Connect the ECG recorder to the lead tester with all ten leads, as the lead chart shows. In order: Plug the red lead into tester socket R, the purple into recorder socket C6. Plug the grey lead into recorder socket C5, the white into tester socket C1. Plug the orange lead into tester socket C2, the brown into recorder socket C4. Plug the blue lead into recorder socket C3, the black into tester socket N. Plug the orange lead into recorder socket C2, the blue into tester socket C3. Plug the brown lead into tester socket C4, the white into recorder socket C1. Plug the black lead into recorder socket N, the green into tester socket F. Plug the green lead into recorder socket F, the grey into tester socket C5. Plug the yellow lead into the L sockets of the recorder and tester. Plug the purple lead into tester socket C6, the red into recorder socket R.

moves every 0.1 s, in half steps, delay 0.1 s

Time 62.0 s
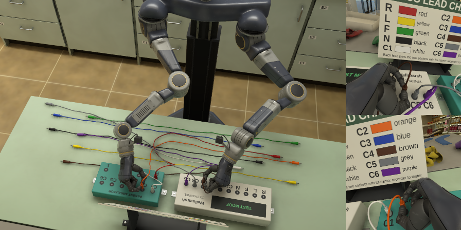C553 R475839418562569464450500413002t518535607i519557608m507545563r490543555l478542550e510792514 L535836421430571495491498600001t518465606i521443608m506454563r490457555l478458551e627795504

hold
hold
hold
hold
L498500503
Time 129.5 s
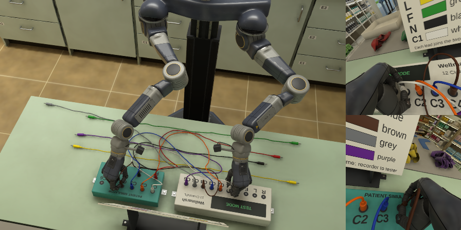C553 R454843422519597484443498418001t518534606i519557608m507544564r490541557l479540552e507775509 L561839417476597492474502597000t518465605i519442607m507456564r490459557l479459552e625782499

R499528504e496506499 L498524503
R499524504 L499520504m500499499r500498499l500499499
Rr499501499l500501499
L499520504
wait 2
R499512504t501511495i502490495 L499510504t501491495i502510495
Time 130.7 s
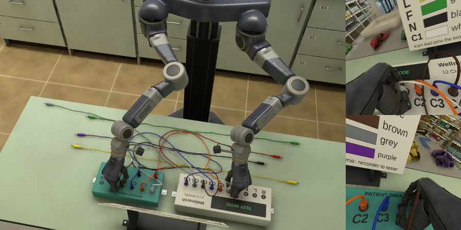C553 R454844422519597486443499418005t518531606i519558608m507545563r490542556l478542551e507775509 L561840417477597493474501597005t519468606i519441607m507455563r490457556l478458551e625783499

R493492509t500499500m500499506r501497503l500499503 L508492506i500496500m500501503r500501502l500501501e504488501
R485486516r500499506l501498505 L517486508i500497500m500501506r500504503l501503503e512490507
R471474530i499501500m500500506r500499504l501499503 L530474514r500501505l500501504e523486513
R461462546500500503500m500500506r500500503l501498504 L539464521501500498500t500501500m500500506r500501504l500501503
R456456562504496511500r500500502e510470503 L545460528500504490500m499500505r500499505l501501506e517490511
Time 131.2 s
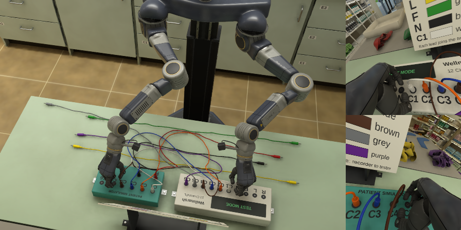C553 R449840427519597485443499418010t518529607i518565608m507544570r490540562l478540556e507772509 L566837419477597493474501597009t518470606i518436607m507456568r490459560l478460554e629781501

R455456574508492519500r500500502l500499503e519474508 L542462533500508480500m499501505r500501505e528468519
R456462582510490526500r500500502e525482510 L539468538500510474500e523452513
R457468586511490529500r500500502e529490512 L537470540499510472500r500500502e520452510
R458472589510492526500r500500502e524494511 L536474541499512469500r500500501
R458478592509492525500e524500511 L535480543499512469500
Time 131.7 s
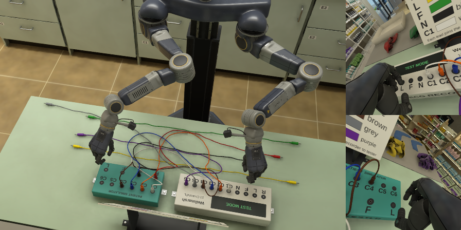C553 R436830448499600493450494413010t518529607i518565608m507544574r490540565l478539559e513766511 L579827428497600493483506598010t518471606i518435607m506457574r490460565l479461559e637771506

R460484593509490525500e523508510 L532486546501510470500
R461488591511490524500e517514508 L531490548501510470500
R461492594511492524500e515524507 L530496549499510469500
R463498596509492525500e511532506 L527504549501512470500e501484506
R461502594509492525500e505538507 L527508547501510470500e502480507
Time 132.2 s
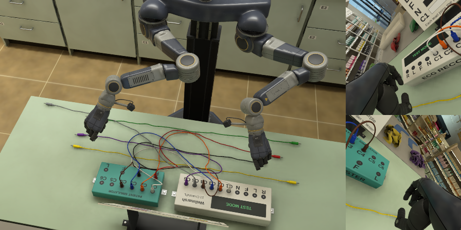C553 R425826474476597501459491409010t518529607i518565608m507544574r490540566l478539559e519768514 L589825440525596491495510599010t518471606i518435607m506457574r490460566l479461559e641762511

R464510594511490524500e502552504 L527518547501510470500
R464516594510490526500e501562506 L525524543499512469500
R465522592510490526500e495574509 L522530540501512470500
R467532591510490526500e493588515 L519538538501510470500
R467540586511490529500e495600529 L515544532499510469500
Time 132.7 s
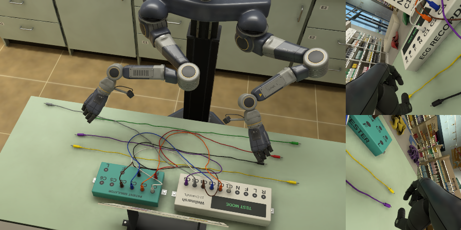C553 R415829499453588506470491405010t518529607i518565608m507544574r490540566l478539559e520783516 L597831451550586487509510599010t518471606i518435607m506457574r490460566l479461559e642758512

R471552576511490531500e502610550 L512550527499510469500
R475558564511490531500e508610567 L510554520499510472500
R483558548509492525500e511588567 L507552513500508480500
R488554531505494517500e509560556 L504546508501504488500
R493548515 L502538504
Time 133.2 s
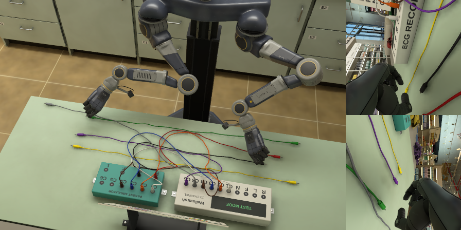C553 R408843516431572508481493402010t518529607i518565608m507544574r490540566l478539559e521811530 L601844456568571482519507598010t518471606i518435607m506457574r490460566l479461559e636764506

R496538505500500503500 L502530501
R499520502 L499516502
hold
L499498502498500499500
hold
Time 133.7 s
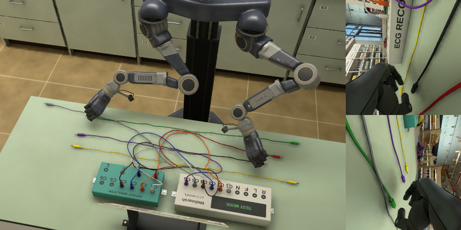C553 R408850517429570508482494402010t518529607i518565608m507544574r490540566l478539559e522817536 L601850456568571482519506598010t518471606i518435607m506457574r490460566l479461559e635769504

R499500502
R499502502t499503500i500497500 L499500502t500497500i500503500
R502514501500498500500t500504498i501496498r500500499 L499514502t500495499i500504499r500500499
R502528501501496498500t500502500i501498500r500501500 L498526503t500497500i500502500r500500501
R502530501t501504498i501496498m500500499r500500499 L498528503t500495498i501505498m500500499r500500499l500500499
R500524500t500500501i500500501m500500501r500500501 L499522502t500501501i500500501m500500501r500500501l500499500
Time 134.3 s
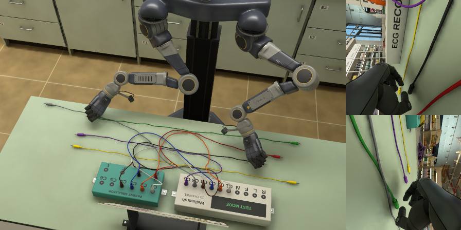C553 R408853517430571508483494402005t518532606i518562607m507544574r490540565l478539559e521818538 L601853456569570482519506598005t518467606i518438607m506457574r490460566l479461559e634772504

R500518500t500502499i500497499m499500500r500500499 L499518502t500498499i500504499m500499500r500500499
R500514503t499498501i499502501m500500501r500500501 L499512502t499502501i499498501m500499501r500500501l500500501
R500508503 L500506503
Lt500502501
Rt501498502 L500500503502498501500
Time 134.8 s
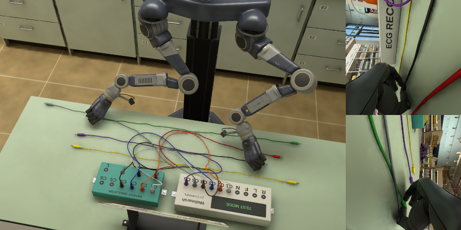C553 R408857516430571508483494402004t517534605i518561607m507544574r490540566l478539559e522820540 L601857456569570482520507598003t517466605i518439607m506456574r490460566l479461560e633775503

Rt501497502 L499500502t501503502
L499500502500500500500
R498504503t501502501i500496500 Lt501498502i501504501
Rt501503501 Lt501497501
Rt501503501i501495500 Lt501497501i501505500
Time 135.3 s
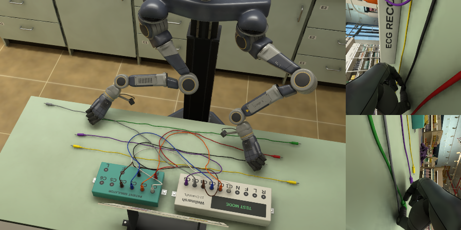C553 R408857516430571508483494402004t517534606i518561608m507544574r490540566l478539559e522820540 L601857456568571482519506598004t517466606i518439608m506456574r490460566l479461560e633775503

Rt501499501i500499500 Lt501501500i500501499
Rt501505497i501493496m500500498r500500498l501500499 Lt501495497i501507496m500500499r500500498l500500499
Rt503513493i503486492m500500497r500500497l501501498 Lt502488493i502513492m500500497r500500497l501500497
R499502502t503518489i504482489m500500497r500500497l501500497 L498500503t503482489i503518489r500500497
R499494502i504482489m500500497r500500497l501500497 L498492503m500500497r500500497l501499497e495492496
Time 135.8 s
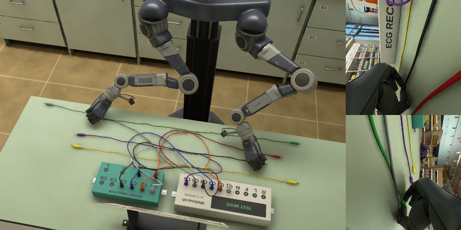C553 R408857516430571508483494402001t517536606i518558607m507544573r490540565l479539558e522820540 L601857456568571482519506598001t517464606i518442607m506456573r490460565l479461559e633775504

R499484502t503519488i504482488m500500497r500500497l500500498 L498480503t503482489i504518488m500500497r500500497l501500497e501480498
R504466501t503518489i504483489m500500497r500500497l500500498e506482482 L493462502t503483490i503517489m500500497r500500497l500500498e501476498
R512452501t503513492i503487492m500500497r500500497l500500498e512474479 L488450506t502487493i502513492m500500497r500500497l500500498e500472500
R516444500t502509495i502491495m500500497l500501498e515470478 L485444506t501492495i501509495m500500497r500500497l500500498e498470499
R516446500m500500497r500501497l500501498e513470480 L483446505m500500497l500499498e498470499
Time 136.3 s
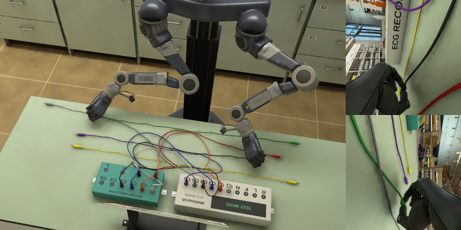C553 R409850516430571508483494402000t517535606i518558608m507544568r490540560l479539554e523816537 L599850457568571482519506598000t517464606i518442608m506456568r490460560l479461554e634770503

R509466502m500500497l500501498e507480488 L489466504m500500497r500499498l500499498
Rm500500497e501492496 L496486502m500500497
Rm500501498r499501499l500501499
Lm500499498r499499499l500499499
hold
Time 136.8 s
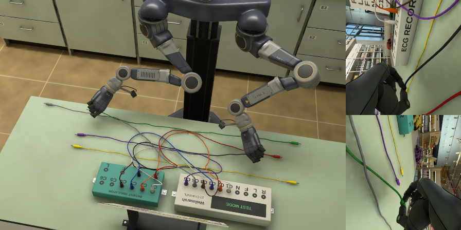C553 R412843516430571508483494402001t518535606i519558608m507544563r490541557l478541551e525812534 L597843457568571482519506598001t517465606i518442608m506456563r491459557l479459552e633766503

R500496497498500499500r500501499 L499494502499500502500
R503476474494502488500 L497472498499498514500r500498499
R504454450490504474500 L496448492499494530500
R507444439488506467500e470402415 L496440486500492536500
R512444436486508466500e475392429 L494444482499494537500
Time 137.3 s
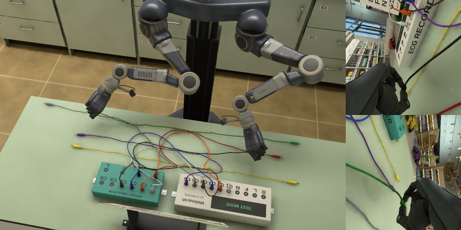C553 R413837508439579505480492402001t518535606i519558608m507545563r490542556l478541551e522805526 L596836456558580484515509598001t517465606i518442608m506455562r490457556l478459551e638763508

R518450435486508466500e481398450 L493450479499494537500
R523456439484506465500e483408464 L492456478499494537500
R527462440483506466500e487422477 L491462475499494537500
R529468441483506466500e491432485 L491468473499494537500
R530476442483506466500e486436489 L491474473499492537500
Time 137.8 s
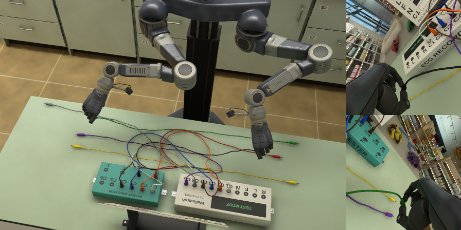C553 R420825490468595496470486406001t518535606i519558608m507545563r490542556l478541551e517779513 L593825449528595486505513599001t517465606i518442608m506455562r490457556l478459551e647759519

R532480444483506466500 L489478471499492537500
R535484446484504465500 L489482469499494537500
R535488449484504465500 L491484470499494537500e509526512
R534492453486506466500 L491488470499494537500e509526512
R534496453486506466500e487468497 L489492469499492537500e506534505
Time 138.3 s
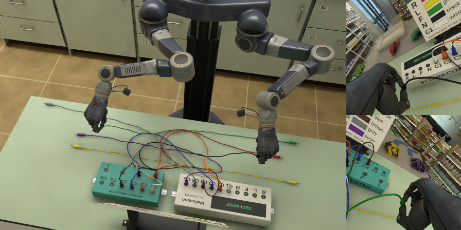C553 R430821474499598482460483410001t518535606i519558608m507545563r490542556l478541551e513765511 L589820440494599487494513599001t517465606i518442608m506455562r490457556l478459551e651765524

R533500455486504466500e481470495 L488496470499492537500e502542504
R531504458487504464500e477476494 L488500470499494537500e498544503
R529508460487506464500e475484493 L488504470499494537500e499546502
R527510460487506464500 L488506470499492537500e498550503
R524516460489506463500 L488510473499492537500e493550499
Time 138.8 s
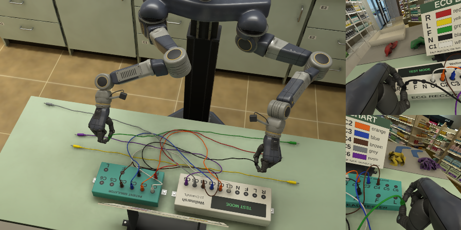C553 R441822461529591470451487414001t518535606i519558608m507545563r490542556l478541551e508757510 L585820431461591485484509598001t517465606i518442608m506455562r490457556l478459551e652775526

R520520462490506464500 L488514473499494537500e492552501
R516526464490506464500 L485518473499494537500e487556500
R511530463489506466500 L484524472497492536500e482556496
R507534462494504475500t501510495i501490495r500501499 L483532474499494527500
R501538463498502486500 L481538475499496517500
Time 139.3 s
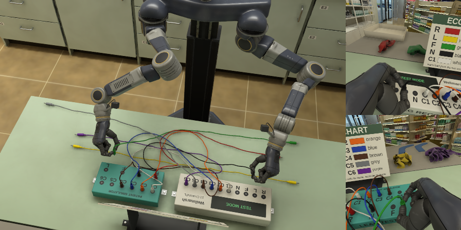C553 R446828449555573460444497417001t518535606i519558608m507545563r490542556l478541551e498758507 L581825423434572481475503597001t517465606i518442608m506455562r490457556l478459551e649790526

R499534469 L483534479498498509500
R496526479498502499500t502512493i503488493 L487526487
R497514490i503489493 L494514495
Rt501509495i499491494
Ri496492495l500501500
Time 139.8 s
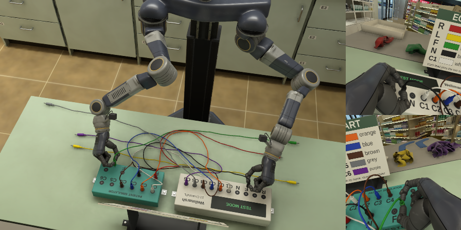C553 R446835443558571459443499418000t517536606i524557608m507545563r490543556l478541551e494764506 L577832418430568480474502597001t517465606i518442608m506455562r490457556l478459551e645797523

Rt502508496
hold
hold
hold
R515500491501500498500 L478498495
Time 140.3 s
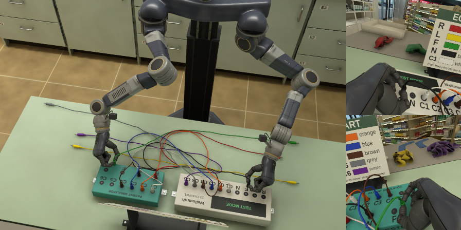C553 R446835443557571459443499418001t517535606i520557608m507545563r490543556l478542551e494764506 L577832418430568480474502597001t517465606i518442608m506455562r490457556l478459551e645797523

R530502481501500496500 L459498491499500502500e482496471
R532506479501500493500 L457504489
R522508485501500493500e500500500 L469508491500500503500
R516512492501500496500e500502500 L478510495
R507512498e500504500 L484510500499500502500
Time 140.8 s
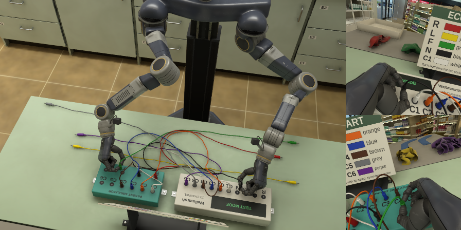C553 R453837438561568460443502418001t517535606i520557608m507545563r490543556l478542551e497764506 L569833415429567480474501597001t517465606i518442608m506455562r490457556l478459551e641797518

R503506500e500504500 L493506502
hold
R500500503t503509496
hold
hold
